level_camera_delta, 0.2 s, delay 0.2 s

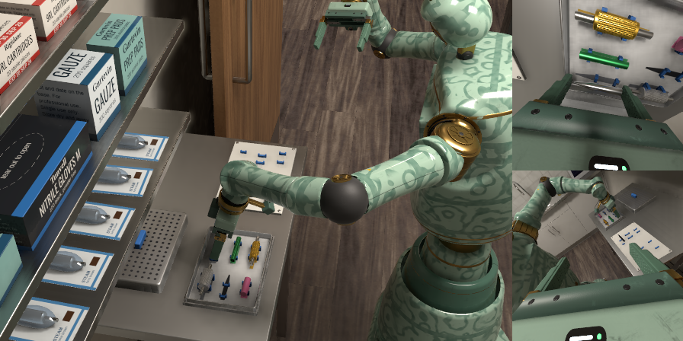R 216 865 1566, -32 48 -82, -86 21 46, 110. L -83 1160 1151, -25 97 5, -18 0 -98, 89. Camera 1189, 0 63 77, 100 0 0

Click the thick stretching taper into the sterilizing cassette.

R501500500500500500500 L496523500500500501490
